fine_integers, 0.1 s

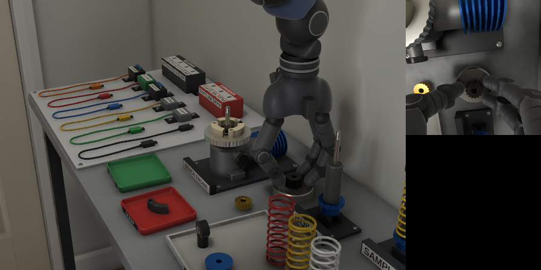R 669 196 40, 1 0 -100, 99 16 1, 28, tips 0 -26 176, 15 25 178, -15 25 178. Camera 421 -615 529, 11 89 -45, 99 -12 -1
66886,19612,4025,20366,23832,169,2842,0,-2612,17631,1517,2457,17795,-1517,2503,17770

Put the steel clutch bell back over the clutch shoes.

66882,19614,4034,20358,23824,192,2026,0,-2288,17590,1517,1957,17796,-1517,2103,17763
